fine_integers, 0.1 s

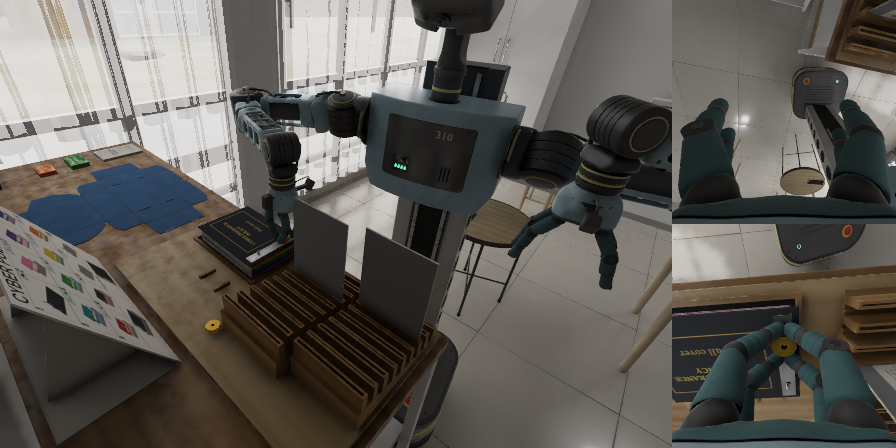R 314 -248 82, 0 0 -100, 24 97 0, 0, tips 19 -6 132, 19 7 132, -19 7 132, -19 -7 131. L 273 299 234, 0 0 -100, 0 -100 0, 112, tips 19 66 131, 19 -66 131, -19 -66 131, -19 66 131. Base. Camera 854 209 576, -72 -42 -55, -53 85 5
31383,-24818,8243,-3784,-31178,-16,0,1897,-604,13169,1857,714,13161,-1857,682,13168,-1857,-674,13112,27309,29852,23353,31415,2,-37,11170,1857,6611,13104,1857,-6607,13105,-1857,-6607,13105,-1857,6614,13101,0,0,0

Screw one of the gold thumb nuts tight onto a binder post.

31382,-24847,8233,3328,-31218,-13,2632,1895,-2125,13066,1857,2427,13058,-1857,2448,13065,-1857,-2390,13111,27301,29853,23357,31416,2,-20,11170,1857,6610,13104,1857,-6607,13105,-1857,-6607,13105,-1857,6614,13101,13,12,-2
